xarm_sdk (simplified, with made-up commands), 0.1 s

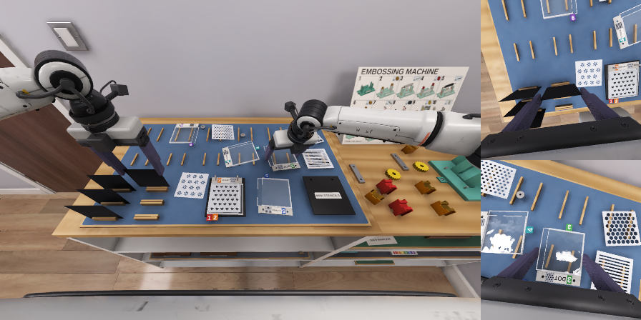R 569 -164 879, 34 4 -94, 14 -99 1, 111. L 420 284 984, 0 0 -100, 0 -100 0, 99. Base. Head 0 50. Camera 147 0 1354, 64 0 -77, 0 -100 0
right.set_servo_cartesian([568.9, -164.2, 879.0, 179.5, -19.9, 8.5])
right.set_gripper_position(737)
left.set_servo_cartesian([420.0, 284.1, 984.1, 179.7, 0.0, 0.3])
left.set_gripper_position(660)
base.move(0.0, 0.0, 0.0)
head.move(0.0, 50.1)

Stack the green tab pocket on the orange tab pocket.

right.set_servo_cartesian([568.9, -164.1, 880.5, 179.6, -19.9, 8.5])
right.set_gripper_position(710)
left.set_servo_cartesian([420.0, 284.0, 984.1, 179.7, 0.0, 0.2])
left.set_gripper_position(627)
base.move(-0.1, 0.0, 0.0)
head.move(0.1, 50.0)
